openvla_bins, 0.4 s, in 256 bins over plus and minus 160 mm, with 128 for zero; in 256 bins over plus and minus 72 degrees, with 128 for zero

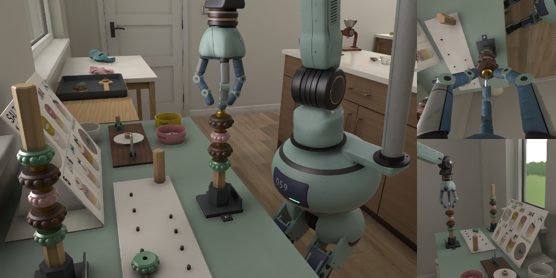R 26 -82 749, -1 93 36, 91 16 -38, 30, tips 0 -24 147, 20 12 146, -20 12 146. Camera 460, 1 -93 -37

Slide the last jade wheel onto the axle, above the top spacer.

129 107 107 129 134 130 110 128 116 128 139 135 128 117 135 128
